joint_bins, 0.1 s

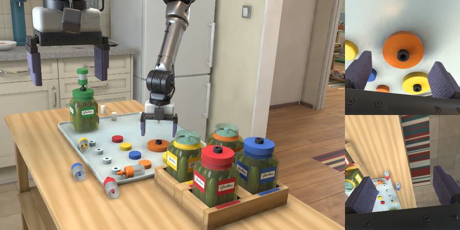R joints 56 11 -70 84 56 -97 65, 518 10 1190, 0 0 -100, 0 -100 0, 94. L joints -27 56 -47 92 19 -34 21, 65 416 867, 0 0 -100, 50 87 0, 94. Torso joints 679. Base. Camera 1127 -144 1330, -82 47 -32, 49 87 4

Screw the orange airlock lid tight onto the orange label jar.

128 128 128 128 128 128 128 255 130 125 127 123 129 130 126 255 128 128 128 128
